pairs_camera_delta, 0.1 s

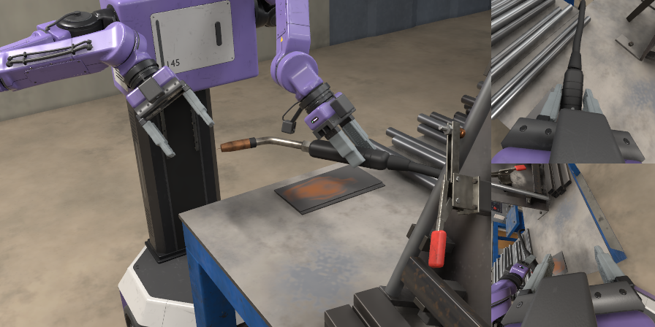R -104 -51 1104, 60 79 -13, -79 61 4, 80. L 225 -18 1184, 62 78 -4, -56 41 -72, 42. Camera 633, -7 -89 -46

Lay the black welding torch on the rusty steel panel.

R: position x=-1 y=+0 z=+0 | L: position x=-1 y=+32 z=+25 rotation rx=+0.1 ry=-0.1 rz=+0.1 grip=-9
